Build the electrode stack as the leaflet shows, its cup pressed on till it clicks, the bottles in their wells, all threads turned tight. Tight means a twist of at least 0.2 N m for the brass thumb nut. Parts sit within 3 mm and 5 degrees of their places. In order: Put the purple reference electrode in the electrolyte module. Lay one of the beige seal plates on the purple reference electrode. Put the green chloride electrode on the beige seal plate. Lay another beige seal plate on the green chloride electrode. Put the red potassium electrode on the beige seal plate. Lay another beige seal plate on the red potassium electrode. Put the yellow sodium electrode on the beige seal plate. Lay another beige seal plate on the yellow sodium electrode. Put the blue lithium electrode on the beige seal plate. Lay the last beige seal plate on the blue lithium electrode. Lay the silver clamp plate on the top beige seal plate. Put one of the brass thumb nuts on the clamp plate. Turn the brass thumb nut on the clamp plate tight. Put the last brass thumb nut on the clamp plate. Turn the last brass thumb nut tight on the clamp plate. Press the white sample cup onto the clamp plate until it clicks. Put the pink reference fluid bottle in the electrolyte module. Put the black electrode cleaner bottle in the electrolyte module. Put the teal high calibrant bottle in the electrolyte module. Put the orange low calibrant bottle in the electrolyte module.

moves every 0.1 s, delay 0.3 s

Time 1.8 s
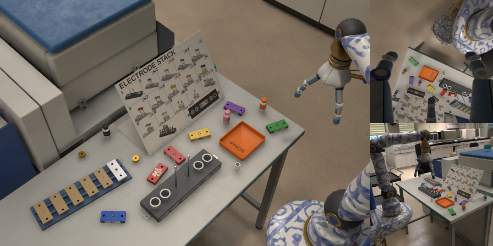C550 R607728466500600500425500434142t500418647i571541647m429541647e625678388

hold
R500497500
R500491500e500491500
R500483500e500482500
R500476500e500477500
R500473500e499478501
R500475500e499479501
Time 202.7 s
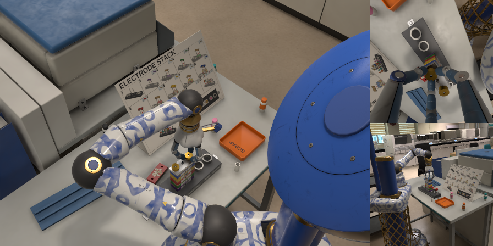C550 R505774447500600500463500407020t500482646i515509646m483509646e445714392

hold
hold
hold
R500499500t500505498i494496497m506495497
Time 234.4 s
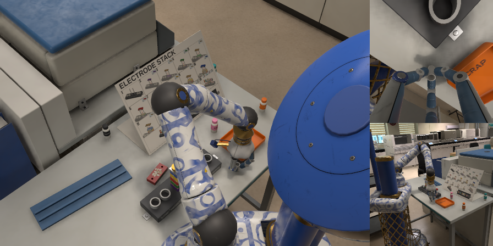C550 R548805460500600500554500584013t500485646i513507646m488507646e493692430

R497475499e492488486
R490463496500497500500e487481475
R482458493500495500500e484476466
R475457490500493500500e483475459
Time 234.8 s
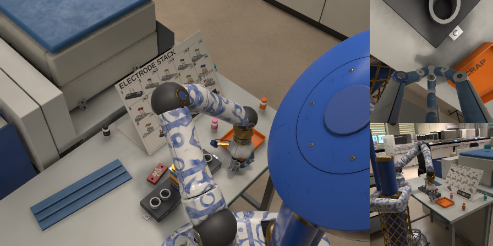C550 R548804460500600500554500584013t500485646i513507646m488507646e492691429

R470460488500493500500e482477456
R467462488499493500500
R465464487499493500500
R465464487499492500500
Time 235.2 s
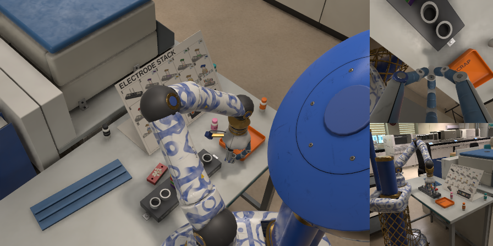C550 R541787457500600501549499587013t500485646i513507646m488507646e486681415

R464465487499492500500e485492455
R463467487499493500500e483497457
R460473486499493500500m509493494e483501459
R457486486499493500500e484504464
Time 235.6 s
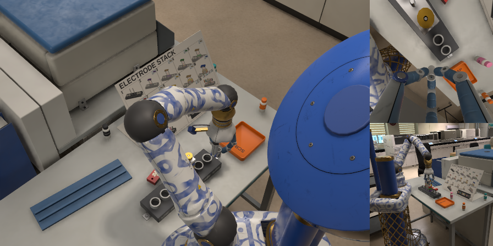C550 R527771452500600501540499592013t500485646i513507646m488507646e480673395

R457499487499493500500e484507471
R468509491
R482514495499498501500
R493510498
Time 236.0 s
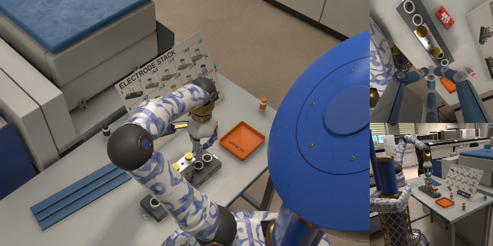C550 R511761446501600501530499595013t500485646i513507646m488507646e473673378

hold
hold
R500500500
R500501500
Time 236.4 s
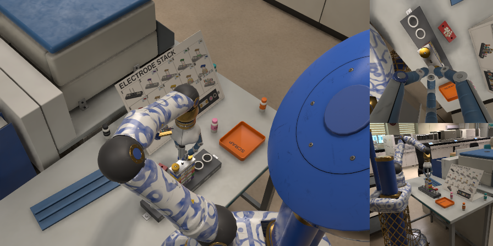C550 R502765443500600500526500597013t500485646i513507646m488507646e470675373

R499502500
R497503499500500501500
R497503499
R497504499
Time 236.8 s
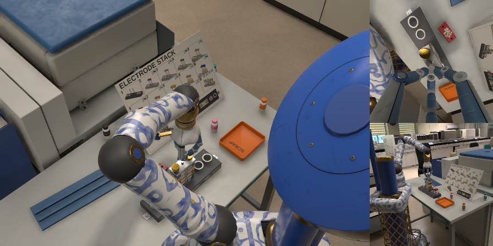C550 R502765443500600500526500597013t500485646i513507646m488507646e470675373

R497504499499500501500
R497504499
R498504500
R499504500m509494495
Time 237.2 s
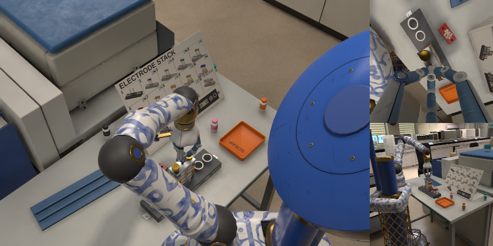C550 R500767442499600500526501597013t500485646i513507646m488507646e470675373

R500503500
R500503500
R500503500
R500503500
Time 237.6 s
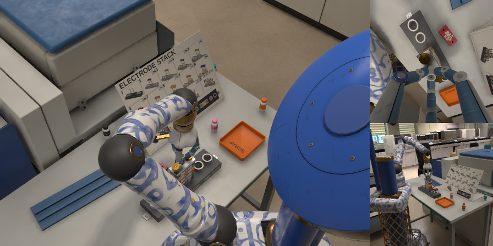C550 R499768442498600499526502597013t500485646i513507646m488507646e470675374

R500502500
hold
hold
R500500500t500509495i488493493m511493494
